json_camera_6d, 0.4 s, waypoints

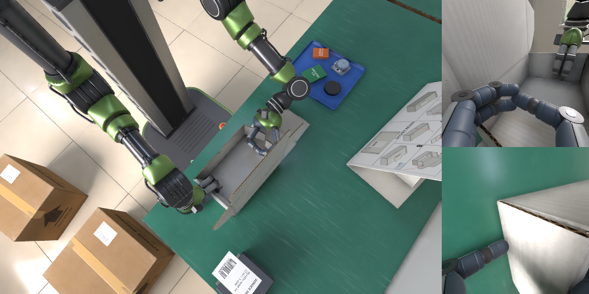R -25 151 839, 57 -2 82, 50 -78 -37, 24, tips 0 -17 128, 12 26 130, -12 22 130. L 125 27 790, -19 97 -13, -91 -13 39, 0, tips 0 4 129, 12 -4 130, -12 -4 131. Base. Camera 846, -11 -32 -94
{"right": {"position": [-0.025, 0.151, 0.839], "rotation": [-0.654, -0.621, 0.432, 0.502, -0.783, -0.367], "gripper": 0.024, "thumb": [0.000, -0.017, 0.128], "index": [0.012, 0.026, 0.130], "middle": [-0.012, 0.022, 0.130]}, "left": {"position": [0.125, 0.027, 0.790], "rotation": [-0.360, -0.190, -0.913, -0.913, -0.130, 0.387], "gripper": 0.000, "thumb": [0.000, 0.004, 0.129], "index": [0.012, -0.004, 0.130], "middle": [-0.012, -0.004, 0.131]}, "base": [0.000, 0.000, 0.000]}

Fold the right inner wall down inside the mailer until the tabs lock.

{"right": {"position": [-0.028, 0.152, 0.839], "rotation": [-0.663, -0.612, 0.431, 0.517, -0.791, -0.328], "gripper": 0.020, "thumb": [0.000, -0.017, 0.129], "index": [0.012, 0.021, 0.129], "middle": [-0.012, 0.020, 0.129]}, "left": {"position": [0.124, 0.028, 0.796], "rotation": [-0.344, -0.202, -0.917, -0.917, -0.137, 0.374], "gripper": 0.000, "thumb": [0.000, 0.001, 0.127], "index": [0.012, -0.001, 0.129], "middle": [-0.012, -0.002, 0.130]}, "base": [0.000, 0.000, 0.000]}
